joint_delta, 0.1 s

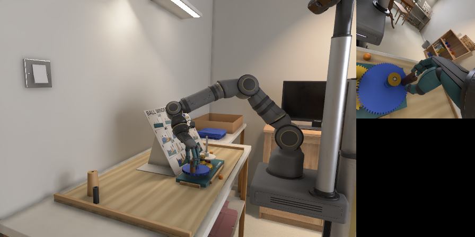R joints -5 36 28 83 19 82 -114, 383 248 94, -6 -3 -100, -77 64 3, 33, tips 12 17 104, 21 62 105, 5 62 105. Torso joints 439. Base. Camera 83 1034 391, 41 -90 -15, -91 -42 1

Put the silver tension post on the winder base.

R500500500498500502501501t500499500i500501500m501500500 B500500500
